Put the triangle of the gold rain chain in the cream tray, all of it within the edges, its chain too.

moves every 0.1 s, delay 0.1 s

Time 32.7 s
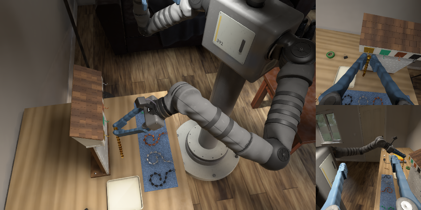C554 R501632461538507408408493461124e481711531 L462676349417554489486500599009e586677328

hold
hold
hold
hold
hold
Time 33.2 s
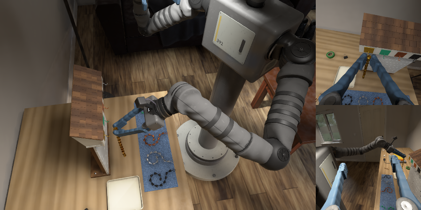C554 R501632461538507408408493461124e481711531 L462676349417554489486500599009e586677328

hold
hold
hold
hold
hold
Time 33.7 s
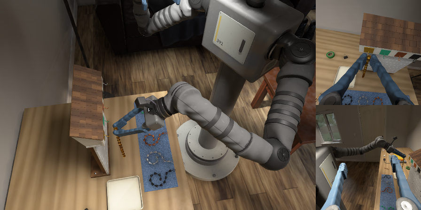C554 R501632461538507408408493461124e481711531 L462676349417554489486500599009e586677328

hold
hold
hold
hold
hold
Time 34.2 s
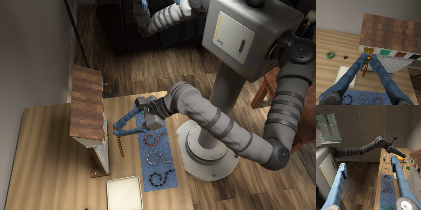C554 R501632461538507408408493461124e481711531 L462676349417554489486500599009e586677328

hold
hold
L500502498
L500505496
L500510492500501499500
